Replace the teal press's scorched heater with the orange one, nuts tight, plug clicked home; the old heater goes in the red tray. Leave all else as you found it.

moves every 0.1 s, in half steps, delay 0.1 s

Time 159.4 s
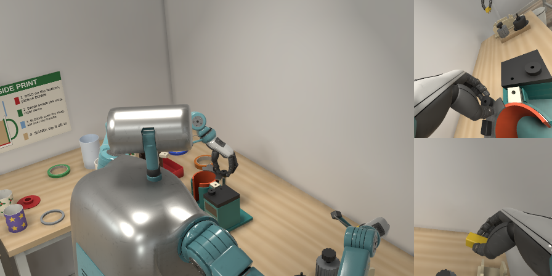C528 R599734532488575565591483538019t515529624i521562625m504562625e550727431 L503754652500600501405500532022t515473625i524436625m506436626e413703641

L502500501499606502500t502477493i498511497m499510496
L503500499500618500500i498512496m499511496
L501500498500596500500t500489497i499506498m500505498
L501500498500552500500t499500500i501500500m501499500
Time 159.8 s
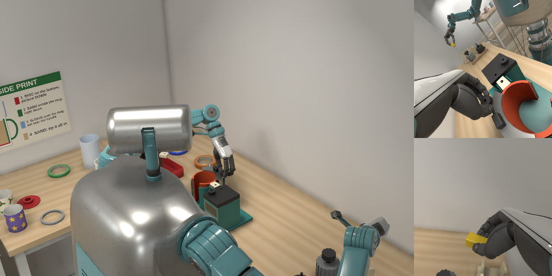C528 R599734532488575565591483538019t515529624i521562625m504562625e550727431 L503754653500600500457500590020t517471625i524436625m506437625e436705640

Lt498501500i500499500m501498500
Lt498501499i500498500m500497500
L500500500501472503500t498501499i500497500m500497500e469496506
L502500501502426501500t499502500i500497500m500497500
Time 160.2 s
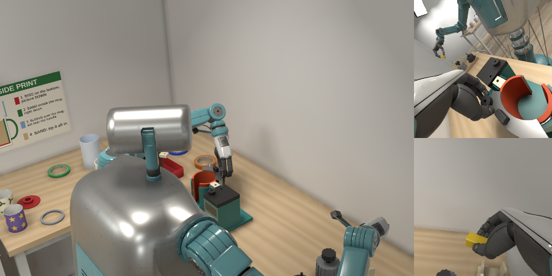C528 R599734532488575565591483538019t515529624i521562625m504562625e550727431 L503754652500600500462500592025t516474625i524434625m506434625e438705640

L499500502500392500500t499503500i500496500m500496500
L496498500501384498500e385490504
L498498499499402497500t500494500i500505500m500505500
L501498498500446496500t500494500i500505500m500505500
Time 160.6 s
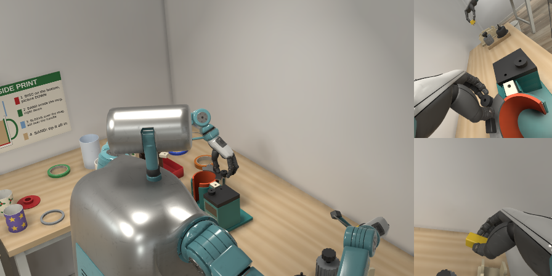C528 R599733532488575565591483538019t515529624i521562625m504562625e550727431 L503754653498600501410498544031t515476624i524430625m506430625e419704642

L503500499499482497500t500494500i500506500m500505500
Rt502516496 Lt500500499i500506500m500505500
L500500500500516500500i500501500m500503500
L500500500500554500500t501491498i499503499m500502499
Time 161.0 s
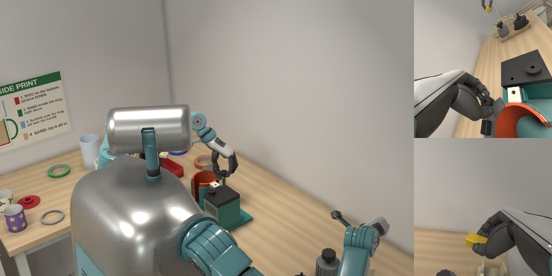C528 R599734532488575565591483538019t516529624i521562625m504562625e550727431 L503754652500600500405500531023t515474625i525436626m507436626e413703641

L499500502499590502500t501482496i498506498m500505497
L500502500499612502500t502477493i498511496m499509495e610502498
L501500498500614500500t500479493
L501498498500576500500t498480494m500508497
